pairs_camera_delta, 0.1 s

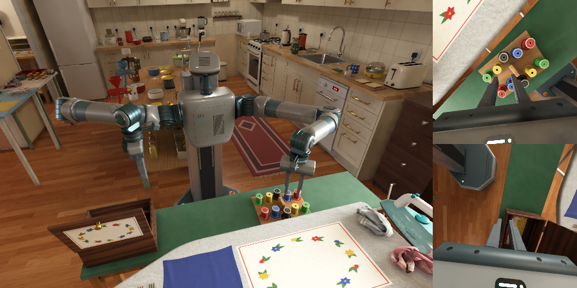R -290 120 937, 4 84 54, 29 50 -81, 20. L 326 205 1012, 3 84 53, -92 -18 34, 37. Base. Camera 1633, -3 -84 -54

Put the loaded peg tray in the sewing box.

R: position x=+0 y=+0 z=+0 | L: position x=-14 y=+2 z=+6 rotation rx=-0.3 ry=-10.5 rz=-6.8 grip=-3 | base forward=+0 left=+0 turn_left=+0.0
